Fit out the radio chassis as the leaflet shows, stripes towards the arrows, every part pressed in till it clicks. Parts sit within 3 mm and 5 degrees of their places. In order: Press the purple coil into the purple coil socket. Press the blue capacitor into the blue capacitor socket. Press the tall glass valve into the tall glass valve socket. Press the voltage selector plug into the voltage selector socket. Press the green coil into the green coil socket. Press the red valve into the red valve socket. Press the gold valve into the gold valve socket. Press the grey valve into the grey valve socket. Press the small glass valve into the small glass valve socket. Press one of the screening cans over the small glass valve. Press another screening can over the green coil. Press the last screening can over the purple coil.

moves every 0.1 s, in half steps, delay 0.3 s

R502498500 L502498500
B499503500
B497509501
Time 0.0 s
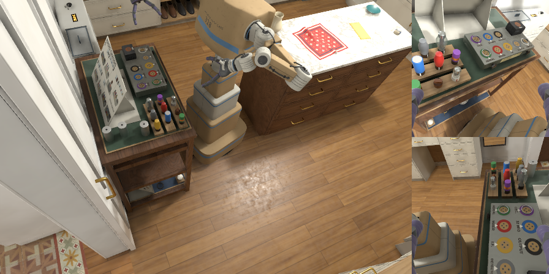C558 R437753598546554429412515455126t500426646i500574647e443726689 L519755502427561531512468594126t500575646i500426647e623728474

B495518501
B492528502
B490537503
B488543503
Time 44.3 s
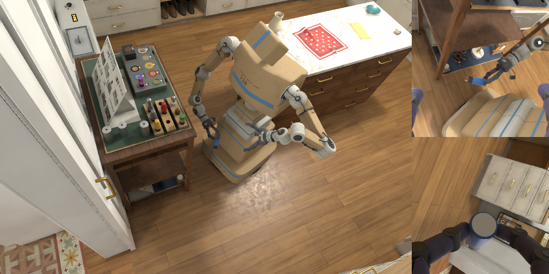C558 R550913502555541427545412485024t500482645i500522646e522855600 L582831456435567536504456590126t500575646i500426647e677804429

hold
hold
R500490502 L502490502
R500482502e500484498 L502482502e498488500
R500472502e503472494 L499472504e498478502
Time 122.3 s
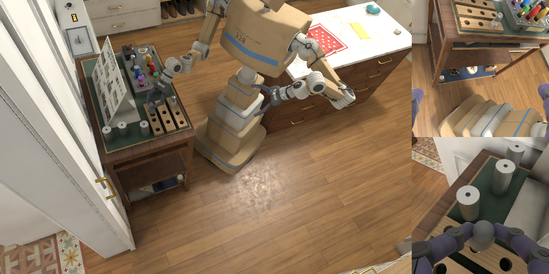C558 R450794479453570445424500565016t500486645i500519646e512775564 L581769472430567524488456589126t500575646i500426647e678742463

R474452603493504505500
R476470612493502507500
R480478614495502505500
R482480615495502505500
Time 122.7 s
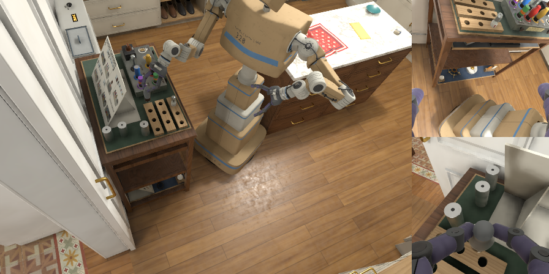C558 R445775491449565444426500567016t500486645i500519646e504775569 L581769472430567524488456589126t500575646i500426647e678743463

R484480615497502504500
R483482619500506502500
R479488618502510498500e480512557
R474498615505514495500e478508557
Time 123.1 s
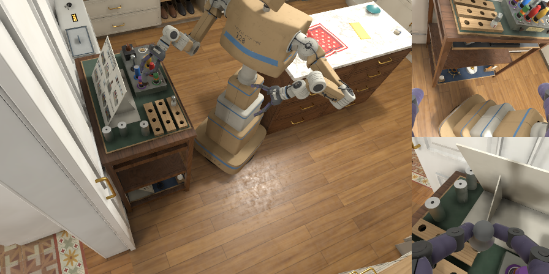C558 R441770514446560441427500568016t500486645i500519646e499783583 L581769472430567524488456589126t500575646i500426647e678742463

R470510611508518491500e478504555
R467518610510520490500
R466522612510518490500
R467522610510516490500
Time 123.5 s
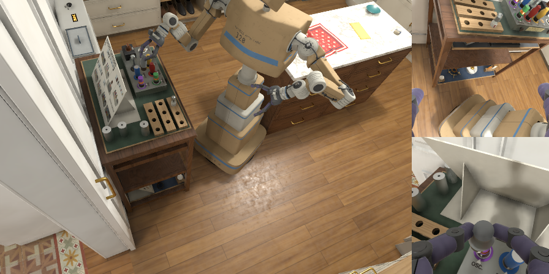C558 R436768541442561446432500573016t500486645i500519646e494787598 L581769472430567524488456589126t500575646i500426647e678743463

R470518611508516491500
R476514616505518493500
R486516613505518497500
R496526607505516497500t500530482i500452466
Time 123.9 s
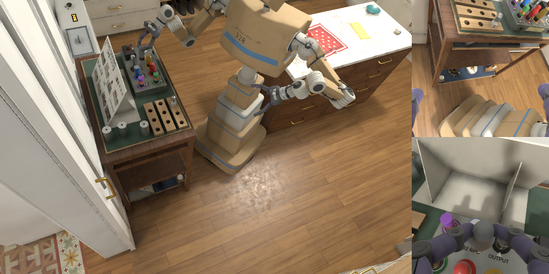C558 R429773564441568457441500581016t500486645i500519646e493788608 L581769472430567524488456589126t500575646i500426647e678743463

R506552582502514498500
R513578551500512500500
R516576525502510500500
R512558510
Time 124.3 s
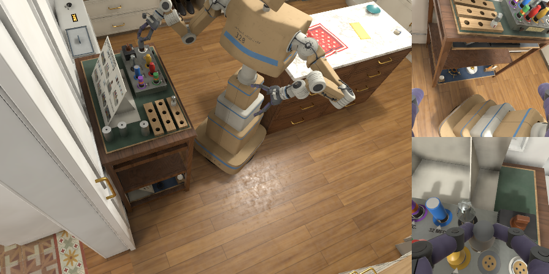C558 R427778586438571465451500587016t500486645i500519646e498792616 L581769472430567524488456589126t500575646i500426647e678743463

R508532503
hold
hold
hold
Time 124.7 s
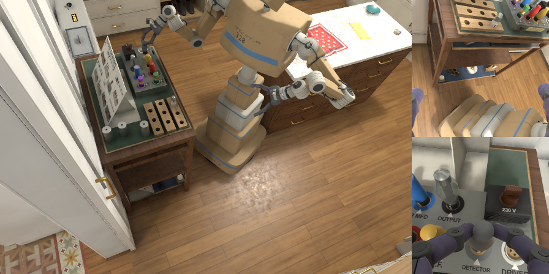C558 R430792591437571468455500589016t500486645i500519646e510798614 L581769472430567524488456589126t500575646i500426647e678743463

hold
R502498502
R502498500
hold
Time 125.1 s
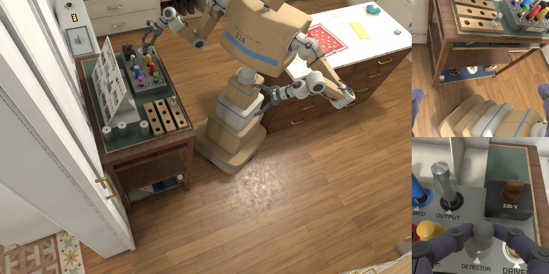C558 R430793591437571469455499589016t500486645i500519646e510798615 L581769472430567524488456589126t500575646i500426647e678743463

hold
hold
R500506498502504500500
R499514496504506499500
R500516498
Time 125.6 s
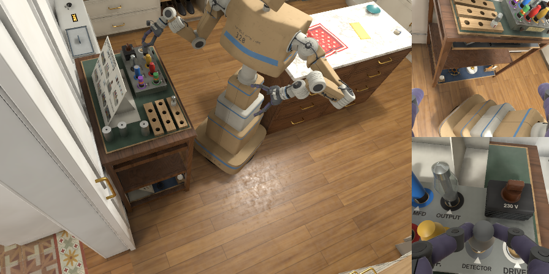C558 R430793590437571469455499589016t500486645i500519646e510798615 L581769472430567524488456589126t500575646i500426647e678743463

R502512502
R502510502
R500510502
R502514502
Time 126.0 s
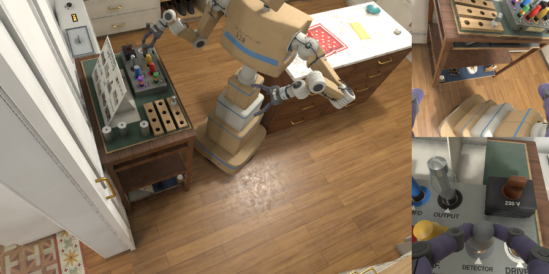C558 R430797590436572472458498591016t500486645i500519646e512799616 L581769472430567524488456589126t500575646i500426647e678743463

R502518500t500530483
R500514500
hold
hold
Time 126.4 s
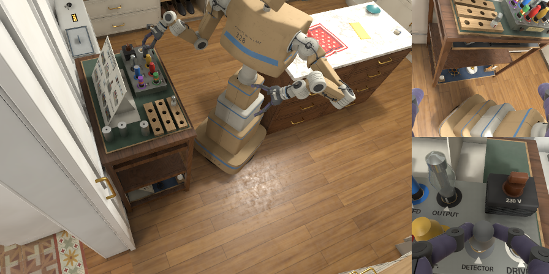C558 R430798590436571472458497591016t500486645i500519646e513799614 L581769472430567524488456589126t500575646i500426647e678743463

R500512502
R500520502
R502522500500500498500
R502522500t500532480i500453469
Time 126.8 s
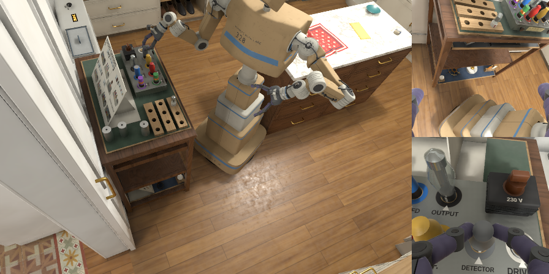C558 R430799590436571472458497591016t500486645i500519646e514799612 L581769472430567524488456589126t500575646i500426647e678743463

hold
hold
R500506502t500525487i500462479
R500500502t500509496i500485495
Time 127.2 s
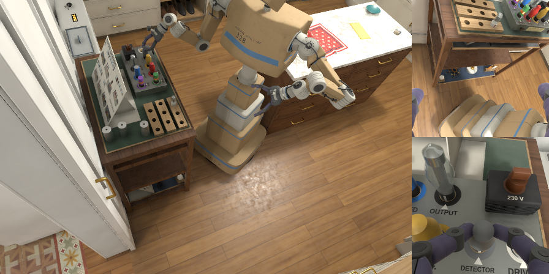C558 R430801590435571473458497591016t500487645i500519646e516800610 L581769472430567524488456589126t500575646i500426647e678743463

Rt500499500i500501500
Rt500497500i500502500
R502500500t500496500i500504500
Rt500491500i500505500
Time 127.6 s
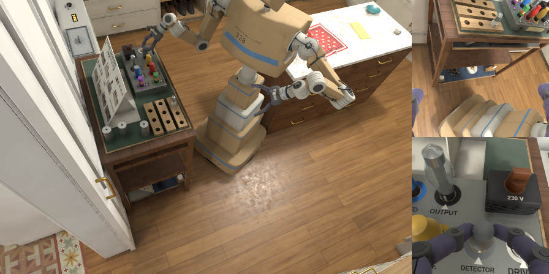C558 R430800590436572473458497591019t500485645i500520646e515800612 L581769472430567524488456589126t500575646i500426647e678743463

R502498502t500491501i500505500
Rt500495501i500502500
Rt500498501i500499501
Ri500499500
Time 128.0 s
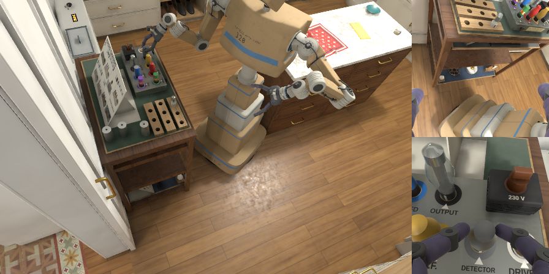C558 R430801589436572472458497591033t500476645i500526646e515800612 L581769472430567524488456589126t500575646i500426647e678743463

R501498504i500499500
hold
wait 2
R524498504
R550498503t500497500i500503500
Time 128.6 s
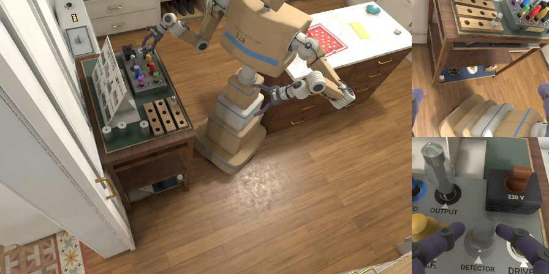C558 R430801590436572472458497591034t500474646i500525646e515800612 L581769472430567524488456589126t500575646i500426647e678743463

R572498482498502502500
R579496457t500497500
R574496438498502502500
R566498424
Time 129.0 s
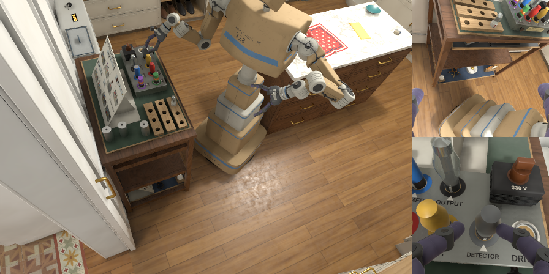C558 R439801588436572473459497591038t500472646i500527647e521801621 L581769472430567524488456589126t500575646i500426647e678743463

R562500411496498501500
R562500403494498501500
R560500401494500499500
R560498401496500499500
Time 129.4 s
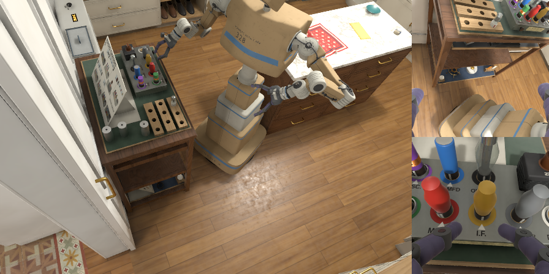C558 R453801573434570474460497592041t500471646i500528647e513793643 L581769472430567524488456589126t500575646i500426647e678743463

R558496402498500500500
R555496404498500500500
R550496411496500499500
R544494420e472480414
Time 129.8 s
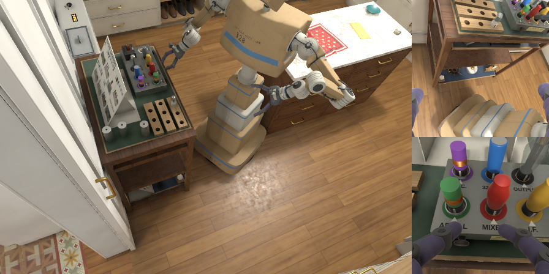C558 R465801552433569473462498592041t500471646i500528647e498791628 L581769472430567524488456589126t500575646i500426647e678743463

R543496426e438446422
R544500422498500500500e433428409
R547502415498502502500e462434394
R550502413e498454394
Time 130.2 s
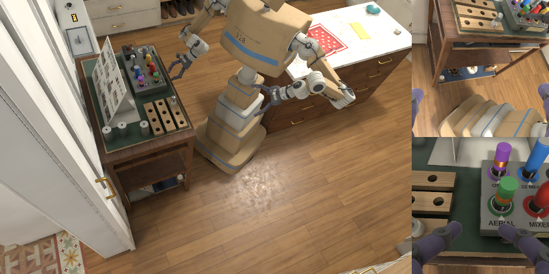C558 R474800536432568473462499593041t500471646i500528647e495789612 L581769472430567524488456589126t500575646i500426647e678742463

R549506417498500500500e522472406
R537512438e526486433
R523516459e521492459
R511512484e511498484
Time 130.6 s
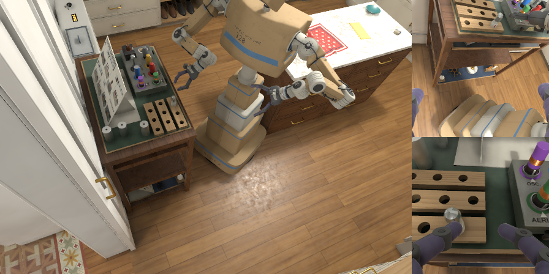C558 R485802515431567473464499593041t500471646i500528647e488775586 L581769472430567524488456589126t500575646i500426647e678743463

R503502496498500500500e505500495
hold
hold
R488510498
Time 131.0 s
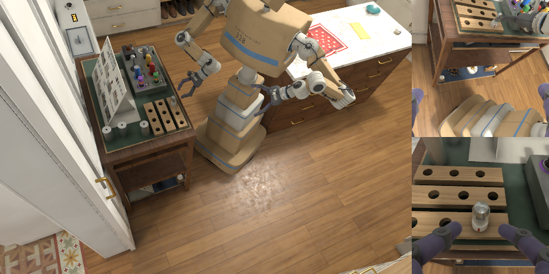C558 R488805509431567473464500593041t500471646i500528647e490774580 L581769472430567524488456589126t500575646i500426647e678742463

R477522494e497502506
R465530492e497502506
R463530490e499504506
R469526491e503506505
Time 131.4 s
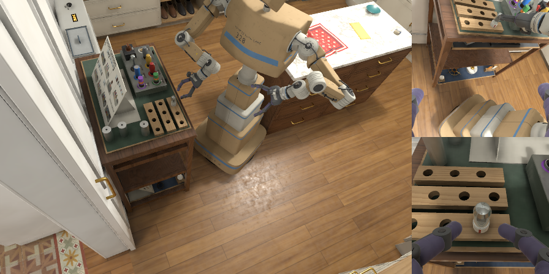C558 R486807508431567473464500593041t500471646i500528647e490774581 L581769472430567524488456589126t500575646i500426647e678742463

R479518494t500505500i500495500e504506503
R488510498e504504501
Rt500505500i500495500e502502498
Rt500505500i500495500
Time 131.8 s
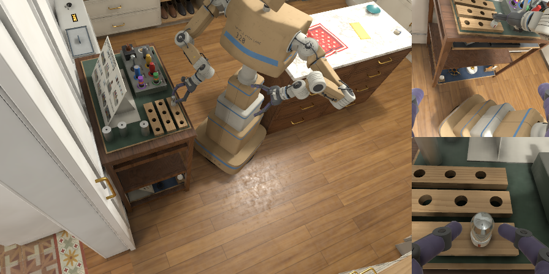C558 R479813506431567473464500593039t500472646i500527647e490775582 L581769472430567524488456589126t500575646i500426647e678742463

R499498504t500505500i500495500
Rt500505500i500495500
R500498502t500501500i500499500
Rt500513495i500480492
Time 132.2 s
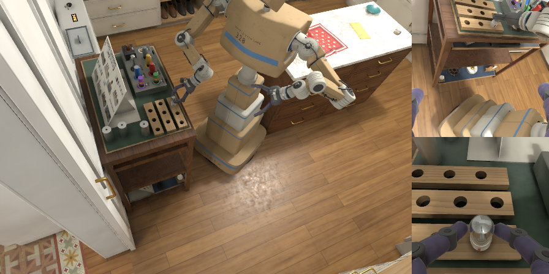C558 R479814506431567473464500593026t500479646i500521647e490775582 L581769472430567524488456589126t500575646i500426647e678742463

Rt500525488i500463480
Rt500534480i500453468
Ri500454469
R499494504
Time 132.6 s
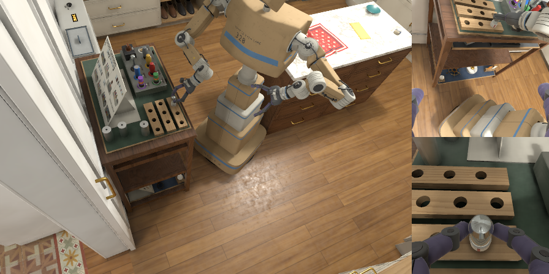C558 R479814505431567473464500593021t500481646i500519646e491775582 L581769472430567524488456589126t500575646i500426647e678742463

R499476504t500532482i500453469
R499454504
R493428503500496500500
R487408502500492498500
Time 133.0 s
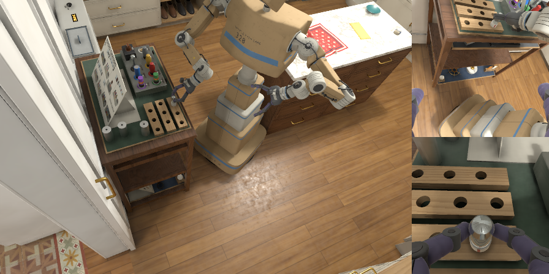C558 R479812506431567473463500593020t500482645i500519646e490774582 L581769472430567524488456589126t500575646i500426647e678742463

R480396500500488498500
R471396503500488500500
R453412522500488500500
R437432544500488500500
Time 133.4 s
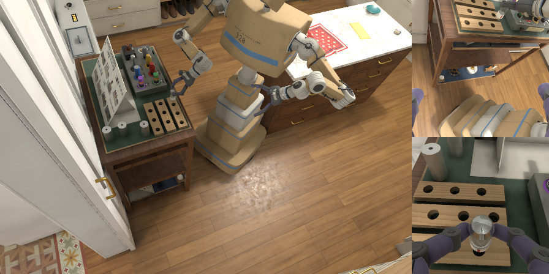C558 R476795505433568469458500591020t500482645i500519646e487770582 L581769472430567524488456589126t500575646i500426647e678742463

R423458560500490502500
R415478566500492502500
R413486568500494502500
R415484568499496504500
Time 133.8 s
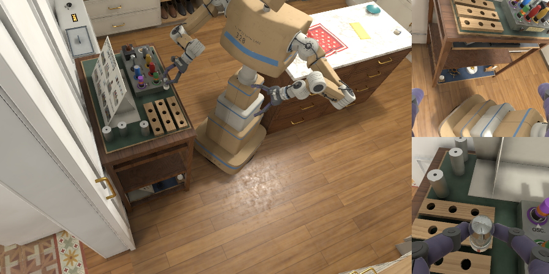C558 R466781511436568464451501587020t500482645i500519646e484770586 L581769472430567524488456589126t500575646i500426647e678742463

R419478571499496504500
R422474576500496502500
R429472579500498502500
R435472584e505510517
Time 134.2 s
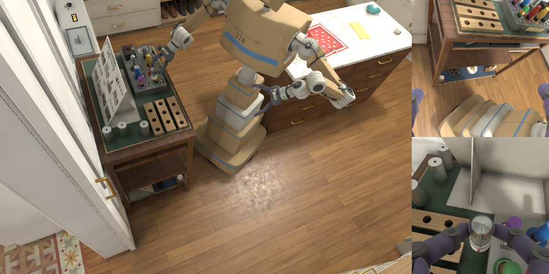C558 R446777527438567460446501584020t500482645i500519646e484778601 L581769472430567524488456589126t500575646i500426647e678742463

R440476589500504502500
R445480594499506504500
R454488598499508504500
R462494599500510502500
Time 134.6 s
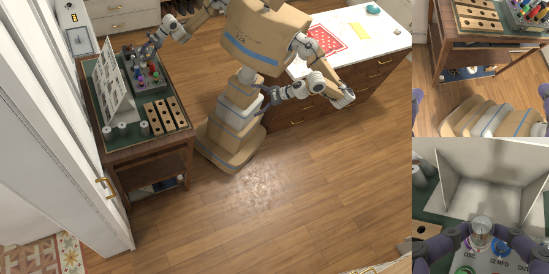C558 R432771544438566459445501584020t500482645i500519646e487782605 L581769472430567524488456589126t500575646i500426647e678742463

R468502604500512502500
R476508603500512502500
R482512604502510500500
R486514605502508500500
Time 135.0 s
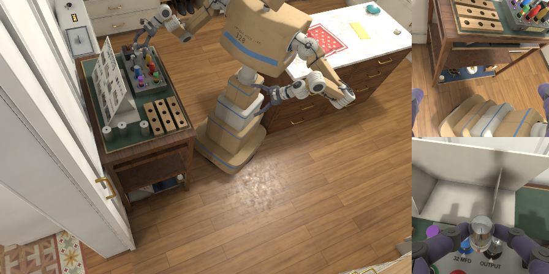C558 R423770566434564462450501587020t500482645i500519646e489785611 L581769472430567524488456589126t500575646i500426647e678742463

R490520606
R492530604500502498500
R498548591503498496500
R503566576503496494500e525516486
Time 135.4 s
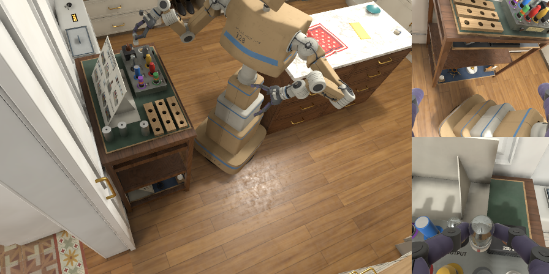C558 R420774589431564465455500589020t500482645i500519646e493789615 L581769472430567524488456589126t500575646i500426647e678743463

R513582555503494496500e533520473
R518588534503494496500
R517578517503496496500
R511554506503498496500
